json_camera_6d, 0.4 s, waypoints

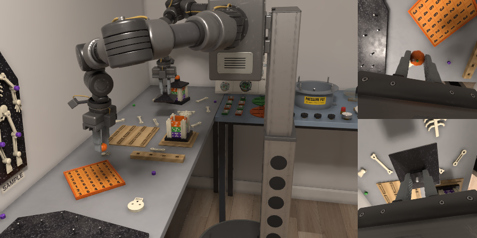R -66 -135 1695, 4 93 37, 98 3 -18, 23. L -241 82 1080, -4 91 40, 41 -35 84, 29. Base. Camera 655, -5 -93 -37
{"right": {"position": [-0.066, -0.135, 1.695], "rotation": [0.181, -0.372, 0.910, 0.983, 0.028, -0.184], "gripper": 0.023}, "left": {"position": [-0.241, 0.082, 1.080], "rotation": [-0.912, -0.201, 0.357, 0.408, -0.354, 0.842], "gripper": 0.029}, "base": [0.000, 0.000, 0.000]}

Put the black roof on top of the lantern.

{"right": {"position": [-0.027, -0.083, 1.559], "rotation": [0.235, -0.367, 0.900, 0.971, 0.045, -0.235], "gripper": 0.000}, "left": {"position": [-0.240, 0.082, 1.080], "rotation": [-0.912, -0.201, 0.357, 0.407, -0.354, 0.842], "gripper": 0.000}, "base": [0.000, 0.000, 0.000]}
